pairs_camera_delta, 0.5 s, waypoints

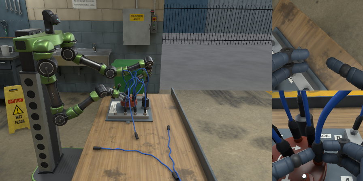R -54 64 1582, 90 37 22, 9 33 -94, 10, tips 0 -12 127, 12 15 128, -12 14 130. L 36 -68 1903, -54 76 36, 70 18 69, 26, tips 0 22 130, 12 -21 130, -12 -21 130. Base. Camera 750, 1 -93 -36

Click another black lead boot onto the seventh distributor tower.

R: position x=-1 y=+2 z=+0 rotation rx=-0.1 ry=-0.1 rz=+0.3 grip=-10 thumb thumb_x=+0 thumb_y=-1 thumb_z=+0 index index_x=+0 index_y=+1 index_z=+0 middle middle_x=+0 middle_y=+1 middle_z=+0 | L: position x=+0 y=+0 z=+0 rotation rx=+0.1 ry=+0.0 rz=+0.0 grip=+1 thumb thumb_x=+0 thumb_y=+0 thumb_z=+0 index index_x=+0 index_y=+0 index_z=+0 middle middle_x=+0 middle_y=+0 middle_z=+0 | base forward=+0 left=+0 turn_left=+0.0
